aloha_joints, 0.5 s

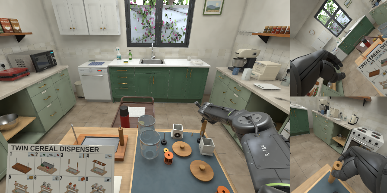R joints 86 60 -120 43 66 -46 116, 557 -700 141, 41 -8 -91, -18 -98 1, 11, tips 13 22 104, 14 53 105, 5 37 53, -8 35 48, -18 34 43. L joints 115 73 -92 96 102 -52 -9, 573 329 455, 36 -11 -93, -79 50 -36, 16, tips 13 -25 105, 20 -53 105, 5 -54 106, -8 -34 55, -18 -33 50. Torso joints 851. Base. Head -28 27. Camera 135 -44 670, 78 -41 -46, -47 -88 0
[2.008, 1.273, -1.614, 1.676, 1.785, -0.906, -0.153, 0.20, 0.013, -0.025, 0.105, 0.020, -0.053, 0.105, 0.005, -0.054, 0.106, -0.008, -0.034, 0.055, -0.018, -0.033, 0.050, 1.495, 1.045, -2.086, 0.749, 1.157, -0.796, 2.021, 0.14, 0.013, 0.022, 0.104, 0.014, 0.053, 0.105, 0.005, 0.037, 0.053, -0.008, 0.035, 0.048, -0.018, 0.034, 0.043, 0.851, 0.000, 0.000, 0.000, -0.485, 0.476]

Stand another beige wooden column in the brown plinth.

[2.008, 1.273, -1.614, 1.675, 1.786, -0.907, -0.153, 0.21, 0.013, -0.024, 0.105, 0.020, -0.053, 0.105, 0.005, -0.053, 0.106, -0.008, -0.034, 0.055, -0.018, -0.033, 0.050, 1.792, 1.195, -2.057, 1.098, 1.030, -1.011, 1.921, 0.00, 0.017, 0.041, 0.098, 0.016, 0.034, 0.098, 0.005, 0.038, 0.052, -0.008, 0.036, 0.047, -0.018, 0.035, 0.043, 0.851, 0.000, 0.000, 0.000, -0.485, 0.476]
